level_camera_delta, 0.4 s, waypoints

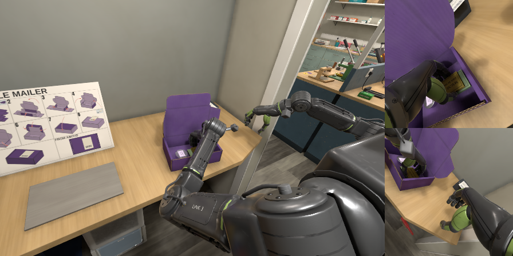R 331 452 688, -11 99 9, -79 -14 60, 51, tips 15 14 124, 21 80 125, 4 79 125, -12 80 121, -28 82 109. L 96 562 635, -1 100 0, 34 0 -94, 45, tips 14 -16 124, 21 -76 125, 4 -76 125, -12 -75 122, -27 -72 109. Base. Camera 1454, 6 58 82, 100 -10 0

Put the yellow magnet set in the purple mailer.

R500501501500500500499t500500500i500500500m500500500r500500500l500499500 L500502500500500500505t500504500i500497500m500497500r500497500l500496500 B500500500
